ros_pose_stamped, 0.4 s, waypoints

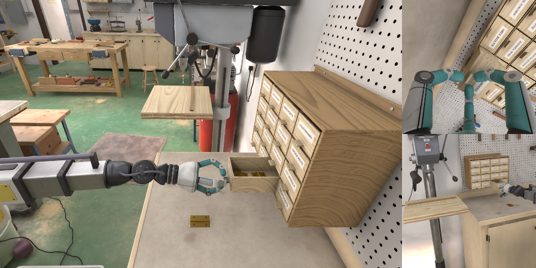R 119 -837 147, 0 -99 -14, 0 -14 99, 21, tips 0 -19 133, 16 9 132, -16 9 132. Camera -362 -738 606, 85 -3 -52, -2 -100 3
pose: {position: {x: 0.1186, y: -0.8369, z: 0.1470}, orientation: {x: 0.755, y: 0.002, z: 0.001, w: 0.656}}
gripper: {position: 0.0213}
thumb: {thumb_x: 0.0000, thumb_y: -0.0190, thumb_z: 0.1328}
index: {index_x: 0.0162, index_y: 0.0094, index_z: 0.1325}
middle: {middle_x: -0.0157, middle_y: 0.0094, middle_z: 0.1324}

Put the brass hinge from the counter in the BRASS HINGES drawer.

pose: {position: {x: 0.1189, y: -0.8183, z: 0.1468}, orientation: {x: 0.754, y: 0.002, z: 0.001, w: 0.657}}
gripper: {position: 0.0211}
thumb: {thumb_x: 0.0000, thumb_y: -0.0182, thumb_z: 0.1328}
index: {index_x: 0.0161, index_y: 0.0094, index_z: 0.1323}
middle: {middle_x: -0.0168, middle_y: 0.0097, middle_z: 0.1329}
